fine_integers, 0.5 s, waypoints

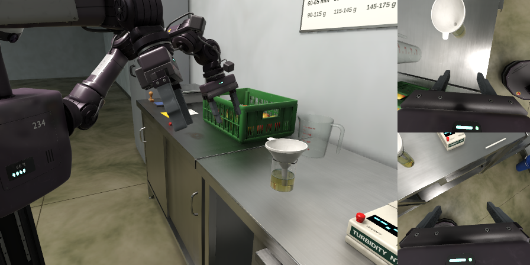R 561 7 1178, 42 -9 -90, 30 -92 23, 110. L 547 384 1091, 36 0 -93, -65 -72 -25, 64. Camera 747 -391 1307, -35 88 -33, 93 36 -1
56077,697,117844,28607,5261,6137,11000,54733,38398,109120,-27401,11100,-5128,6445

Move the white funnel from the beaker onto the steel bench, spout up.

58293,2718,119716,26802,7314,8481,11000,60851,36046,108497,-24276,15160,-7036,5300
